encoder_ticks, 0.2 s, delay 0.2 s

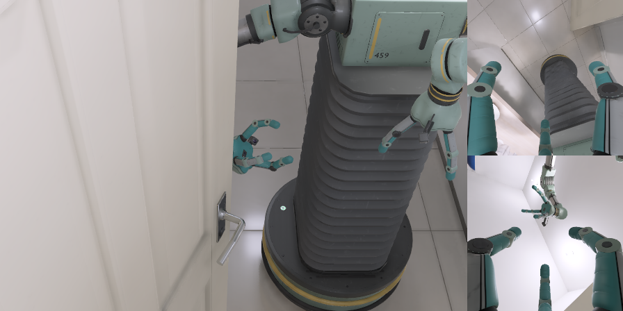R joints 2 74 -42 98 -4 98 17, 351 -319 1091, 27 78 57, -4 -58 81, 85, tips 0 -51 147, 44 25 147, -44 25 147. L joints 115 8 -88 86 -106 119 -51, 452 -29 1208, 0 0 -100, 0 -100 0, 142, tips 0 82 147, 71 -41 147, -71 -41 147. Torso joints 422. Camera 1314 -464 2186, -65 3 -76, 2 100 3
2075,2886,1574,3165,1998,3169,2237,85,0,-51,147,44,25,147,-44,25,147,3353,2142,1047,3028,837,3407,1470,142,0,82,147,71,-41,147,-71,-41,147,422

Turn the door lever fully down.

2077,2632,1606,3167,2183,3135,2125,85,0,-51,147,44,25,147,-44,25,147,3353,2141,1047,3027,837,3407,1470,142,0,82,147,71,-41,147,-71,-41,147,422
